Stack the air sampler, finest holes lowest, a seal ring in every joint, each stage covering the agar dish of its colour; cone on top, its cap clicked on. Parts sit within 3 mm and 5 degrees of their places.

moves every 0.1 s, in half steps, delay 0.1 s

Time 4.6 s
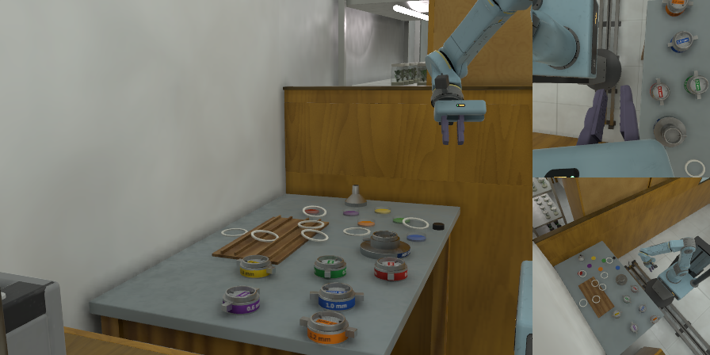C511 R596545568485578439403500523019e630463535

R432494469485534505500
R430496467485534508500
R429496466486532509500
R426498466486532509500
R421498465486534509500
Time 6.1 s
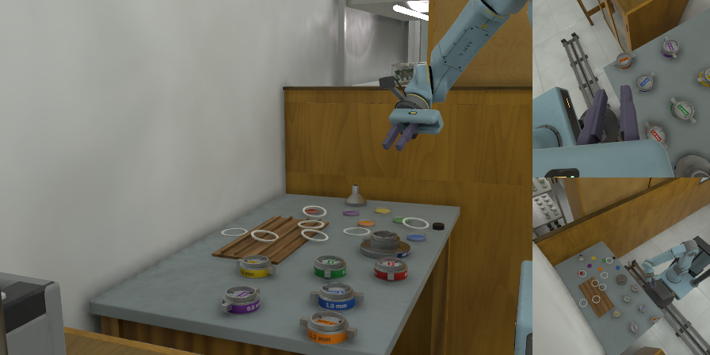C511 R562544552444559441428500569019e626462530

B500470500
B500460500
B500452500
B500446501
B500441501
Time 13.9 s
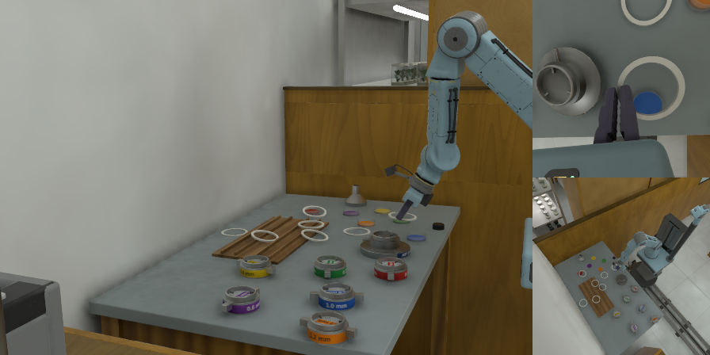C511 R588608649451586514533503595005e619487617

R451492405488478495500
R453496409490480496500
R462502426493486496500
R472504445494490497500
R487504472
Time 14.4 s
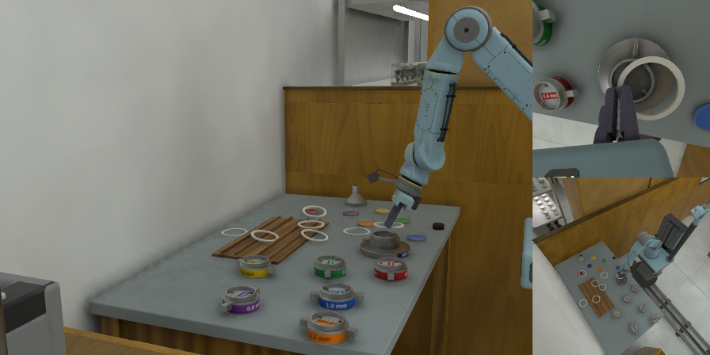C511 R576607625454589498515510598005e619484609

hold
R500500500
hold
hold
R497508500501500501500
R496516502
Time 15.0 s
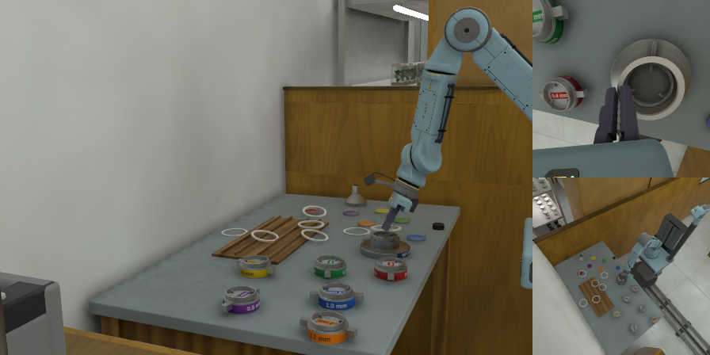C511 R574607621455589495513512599005e618484608

R496518502503500500500
R499514501
R500512497
R500508497
hold
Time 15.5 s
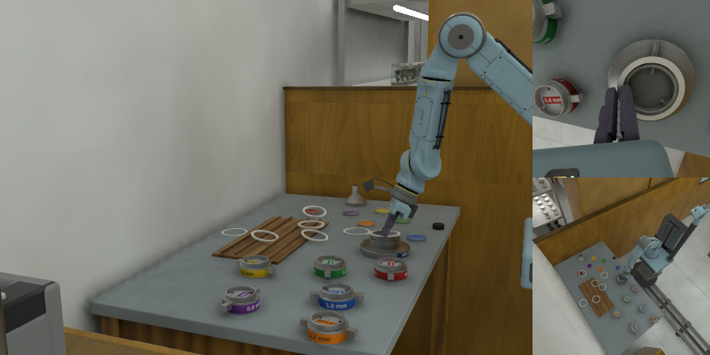C511 R573611621454589497513510599005e614488606

hold
R500500500500500500510
hold
hold
hold
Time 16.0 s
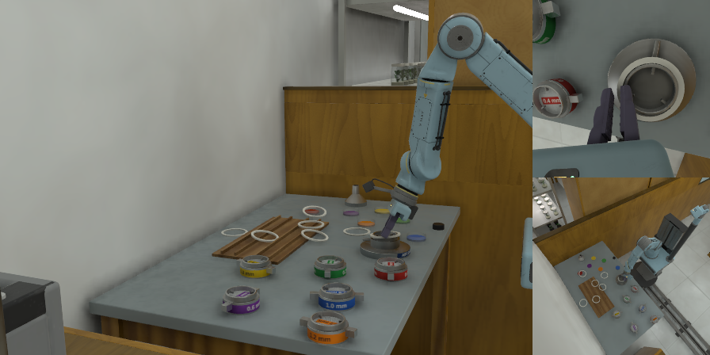C511 R573612621454589497513510599015e614488606

hold
R501500501
R500500503
R500500503
hold
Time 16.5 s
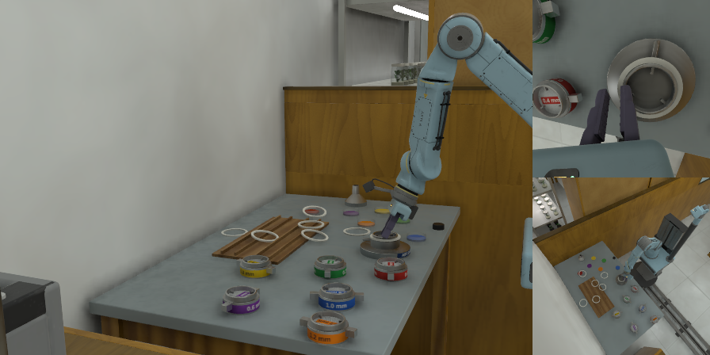C511 R573612621454589497513510599016e614488606

hold
R501488501500500500540
R502476504500502500540
R510476522500504500540
R517486544501508501537
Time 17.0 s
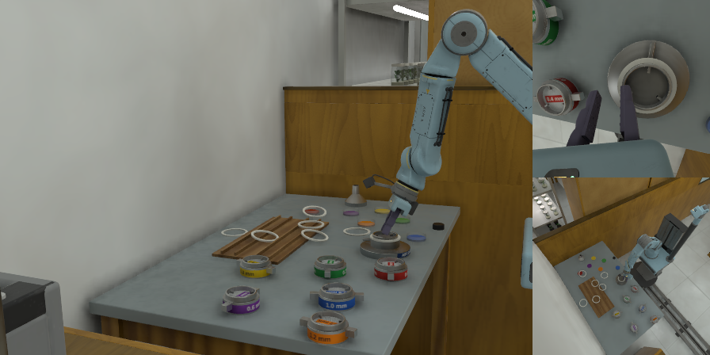C511 R574608622454589497514510599033e616486607

R525494571503512503500e518496543
R533500586503516503500e514502550
R536506597503520503500
R538508599503522503500
R538510598506524503500
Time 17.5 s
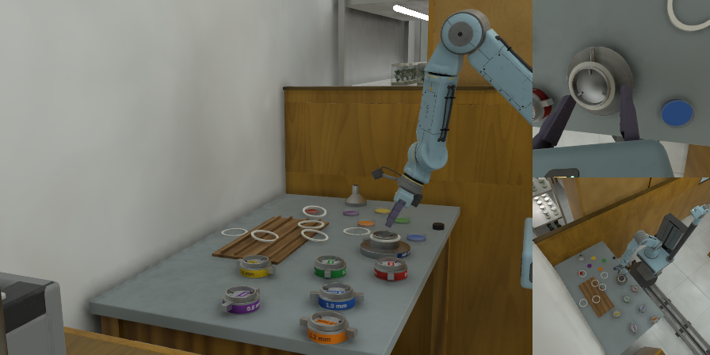C511 R582608644452588506528508596064e620486618

R539512600506524503500
R538514599506524503500
R541514601506524503500
R539514600506524500500e507522552
R538514598506524500500e510522552
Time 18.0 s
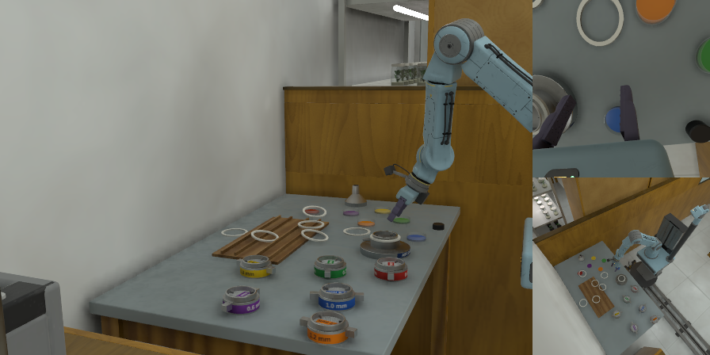C511 R593611671454586521548504587064e620491630

R538514599506524503500
R541514598506522503500
R541510596504520501500
R538510593506518500500
R530508575504514501500
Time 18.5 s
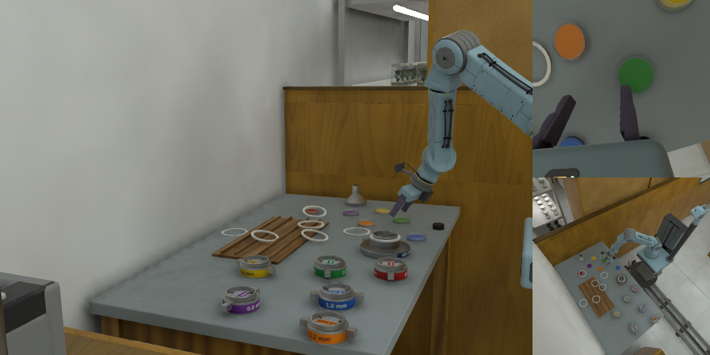C511 R604615698459584534566501576064e624498644

R521508554503510500500
R513502528
R503500508
hold
hold
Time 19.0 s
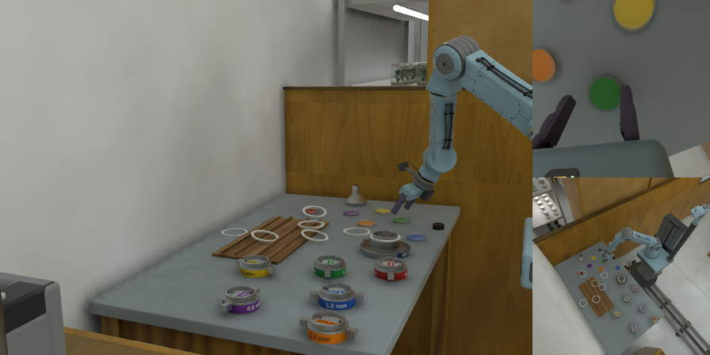C511 R608616708461584538570500572064e626501651

hold
hold
hold
R500500497
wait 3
R500512500
R500524500
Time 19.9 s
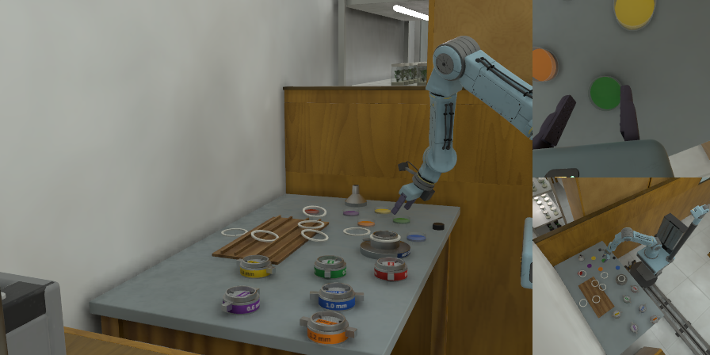C511 R608616708461584538570500572064e626501650

R499526501
R500522500
R499516499
R499512499
hold
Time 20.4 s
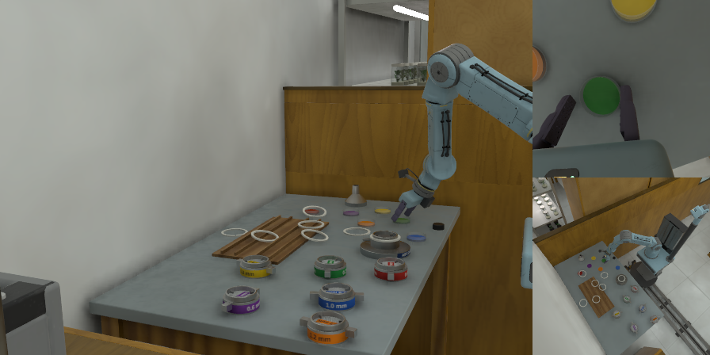C511 R608622708461584538570500572064e623506652

hold
hold
R500500500500500500489
hold
hold
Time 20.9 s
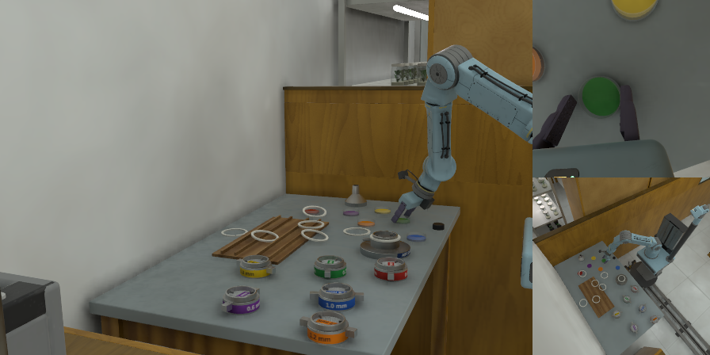C511 R608623708461584538570500572054e622507652

hold
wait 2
R499490501
R499478499
R494466486500496500500e519466488
R487462470500492500500
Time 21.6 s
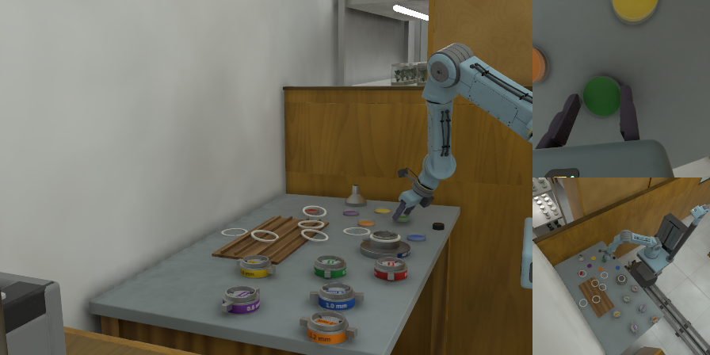C511 R608620708461584538570500572054e623505651

R477462447500486500500
R466466424500480500500
R461472411500476500500
R458478406500474500500
R458484409500474500500
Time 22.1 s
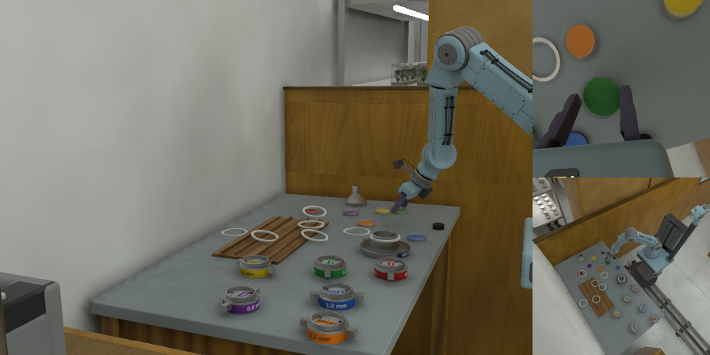C511 R599610689455584531556499583054e623493637

R458486409500472500500
R458486406499472499500
R458490403499472499500e496480456
R458492406499472501500
R458494406499474501500
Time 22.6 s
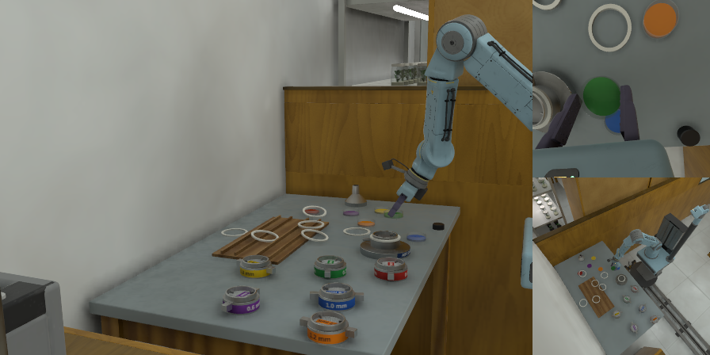C511 R589607666449584520535499594054e621488627

R459496404500476500500
R461498411500478500500
R471502431500484500500
R479504449500490500500
R489502474500494500500
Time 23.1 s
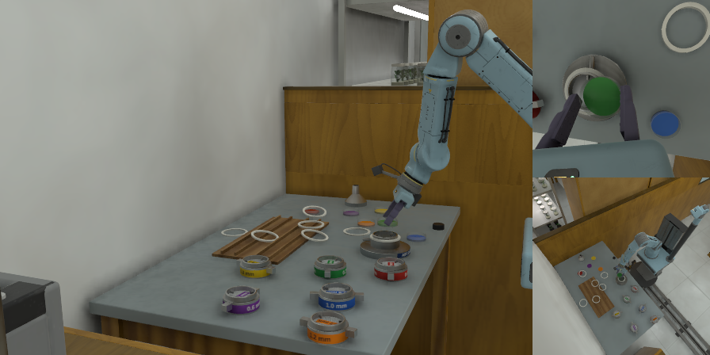C511 R579606642446584508515500599054e617486614

R497500492
hold
hold
R494504492
R491508484
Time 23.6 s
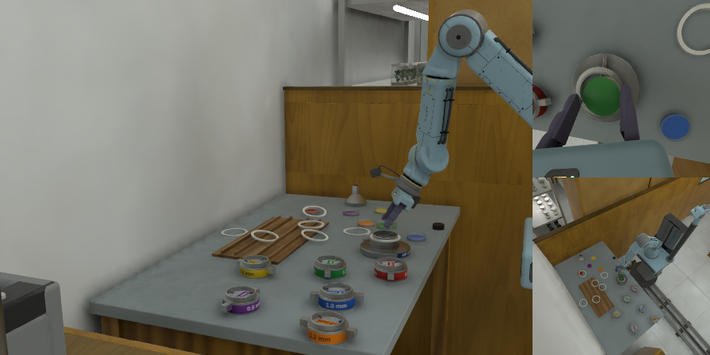C511 R577606639446584507512500599054e617487611

R493512483
R497512492
R498514496
R499514499
R500512500
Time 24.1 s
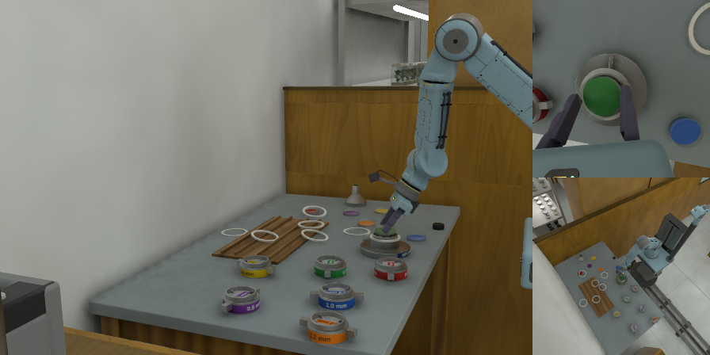C511 R576610636446584507512500599054e613489609

R500508500
R500504500
R500502500
hold
hold
R500500500500500500508
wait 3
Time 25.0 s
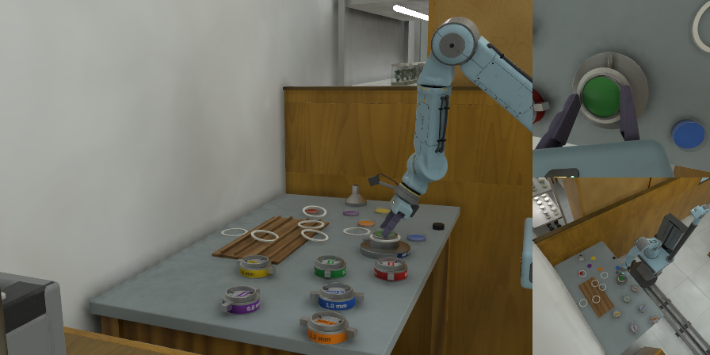C511 R576611636446584507512500599054e612491609

hold
hold
hold
hold
R500486503500500500510
R499472501
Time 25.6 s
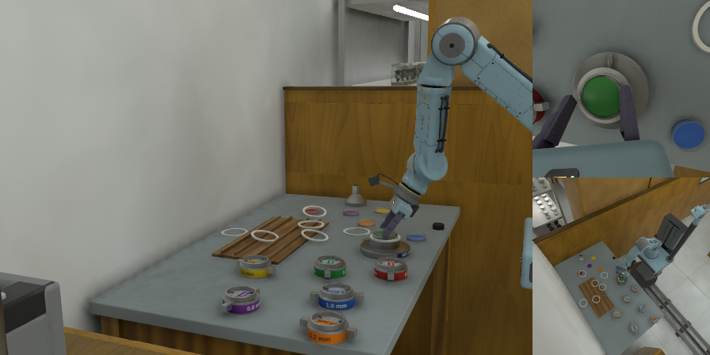C511 R576611636446584507512500599063e612491609

R485468489
R467476471
R445484451500498500500
R432488439
R424490429500498500500
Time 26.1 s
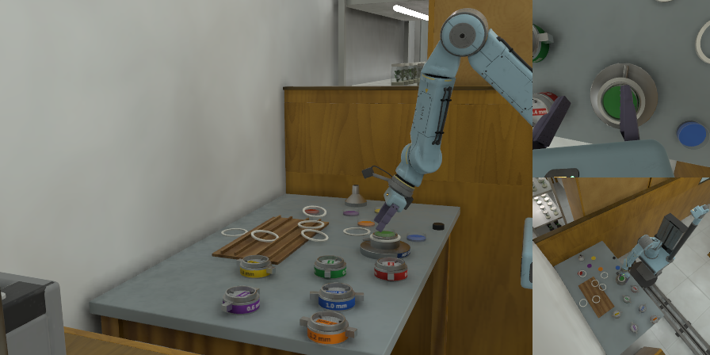C511 R569605630446584507512500599072e615486604

R422492428500496500500
R421498426500496500500
R423504431
R425512430500498500500
R431522436500496500500
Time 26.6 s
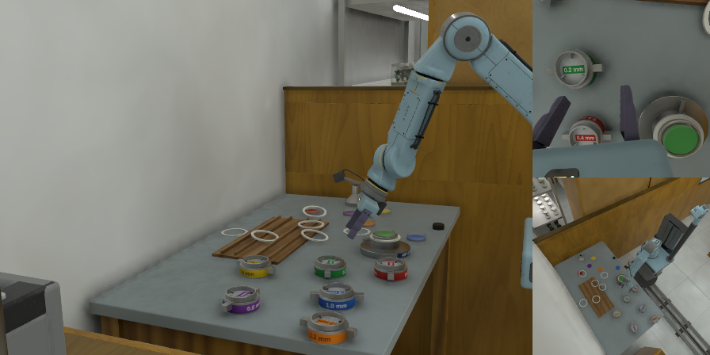C511 R547604611446584505510500600072e611490591

R448530453
R466532469
R485520487
R496506496
R500500500
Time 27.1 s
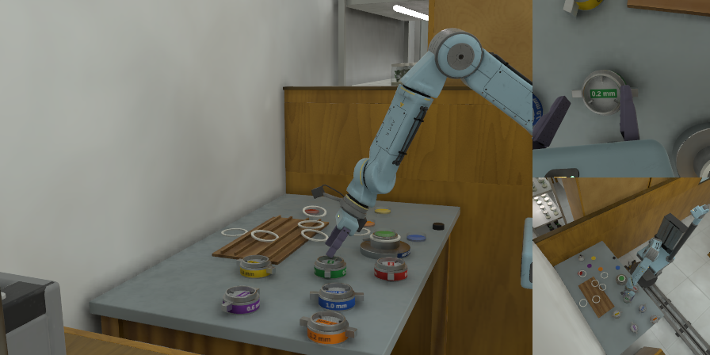C511 R535610599446584505508500600072e604498584

hold
R500502500
R501512501
R501524501
R500526500
R500522500
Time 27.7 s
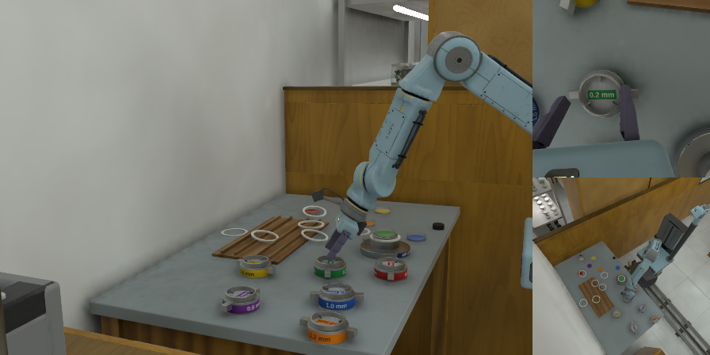C511 R535614599446584504508500600072e602501583

R500518500
R499512501
hold
R500502500
hold
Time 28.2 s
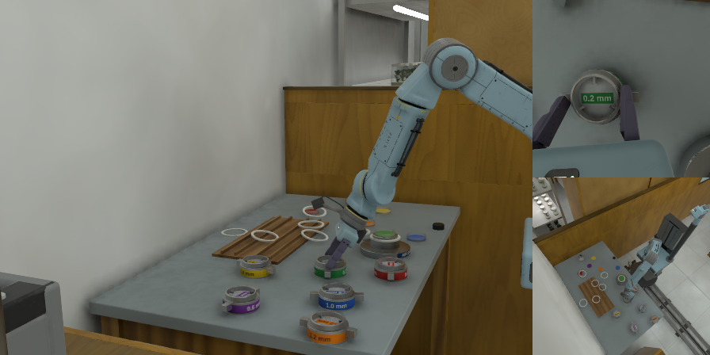C511 R535617600445584504508500600072e600504582

hold
R500500500500500500478
hold
hold
hold
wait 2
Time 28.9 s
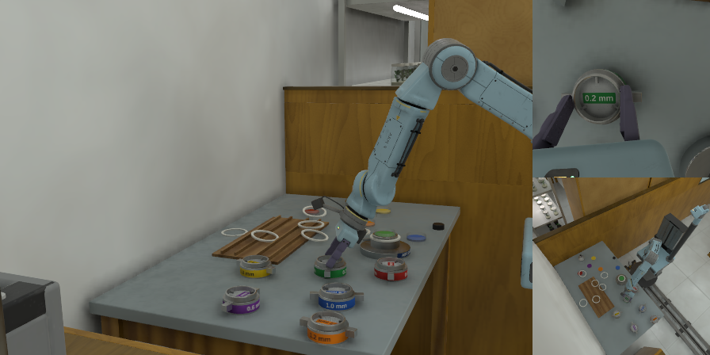C511 R535617599445584504508500600064e600504582

hold
hold
R500488500
R503478503
R516470515
R534468528
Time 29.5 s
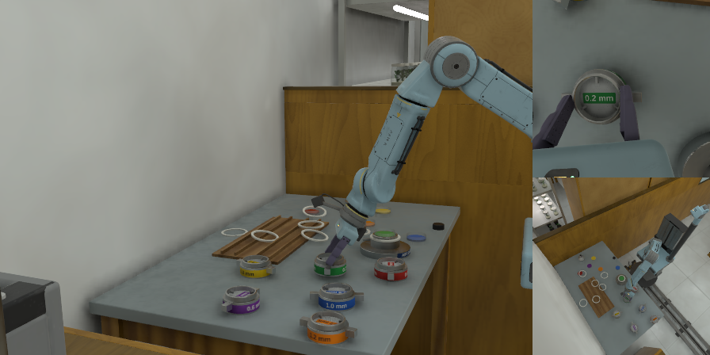C511 R535615600446584505508500600063e601502582

R552462544
R565456556500502500500
R571452561500504500500
R573452560
R576452562500504500500
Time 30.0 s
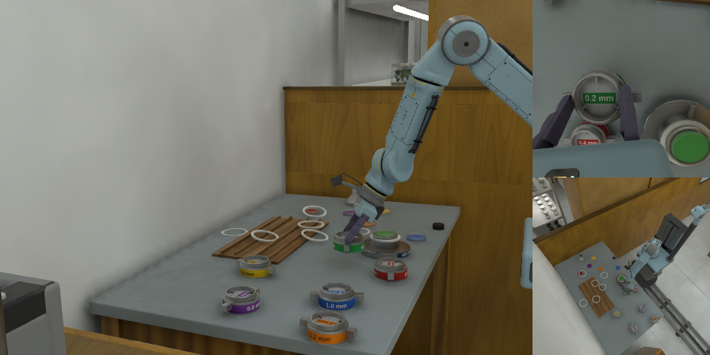C511 R550604612445584505509500600063e611490590

R576458565
R574472564499502499500
R573490563499504499500
R556510548
R537524531
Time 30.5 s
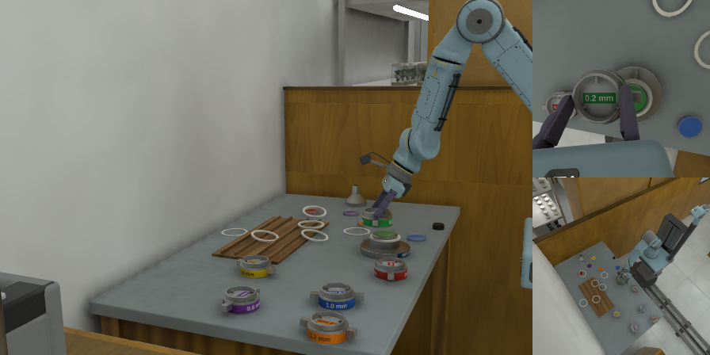C511 R570596629446584506512500599063e623479602

R518520516
hold
hold
hold
R499504510
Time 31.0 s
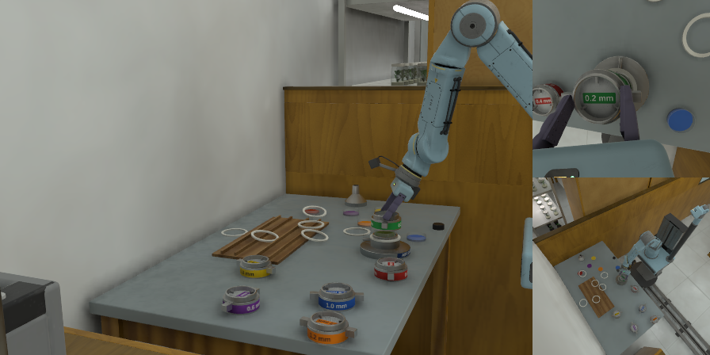C511 R575599633446584507513500599063e621481605

R501510520
R501514520
R502514510
R500516503e486514509
R500518500e485514508
